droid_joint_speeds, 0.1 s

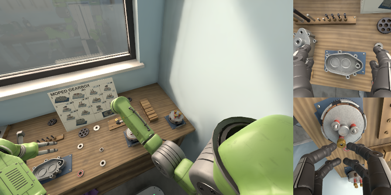R joints -19 -18 83 39 101 151 146, 460 -134 111, -8 -30 -95, 97 -26 0, 20, tips 19 -18 147, 18 17 147, -18 9 143, -18 -10 144. L joints 26 -29 84 62 146 111 -152, 511 393 165, 40 14 -91, 3 -99 -15, 126, tips 18 74 147, 18 -74 147, -18 -74 147, -18 74 147. Torso joints 781. Base. Camera 107 -32 770, 64 -28 -72, -41 -91 0

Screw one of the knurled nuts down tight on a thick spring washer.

[-0.08, -0.65, 0.05, 0.75, 0.63, -1.00, -1.30, 0.80, 0.000, 0.000, 0.000, 0.000, 0.000, 0.000, 0.000, 0.018, 0.006, 0.000, -0.022, 0.006, 0.00, 0.00, -0.01, 0.00, 0.00, -0.01, 0.01, 0.00, 0.000, 0.000, 0.000, 0.000, 0.000, 0.000, 0.000, 0.000, 0.000, 0.000, 0.000, 0.000, 0.005, 0.000, 0.000, 0.00]
